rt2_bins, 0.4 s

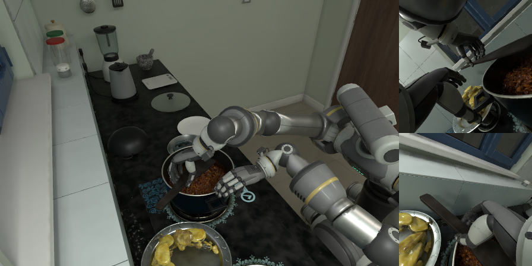R 908 -108 291, 22 22 -95, 71 -71 0, 25, tips 13 20 104, 18 57 105, 4 59 105, -10 60 102, -23 56 92. L 789 -44 256, 58 -2 -82, -82 3 -58, 74, tips 13 4 105, 18 -83 105, 3 -83 105, -10 -83 102, -24 -84 88. Camera 1072 434 877, -31 -74 -59, -91 41 -3

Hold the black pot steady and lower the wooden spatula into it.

0 128 128 128 128 128 128 223 128 128 128 128 128 128 128 128 128 128 128 128 128 128 128 128 128 128 128 128 128 21 128 128 128 128 128 128 128 128 128 128 128 128 128 128 128
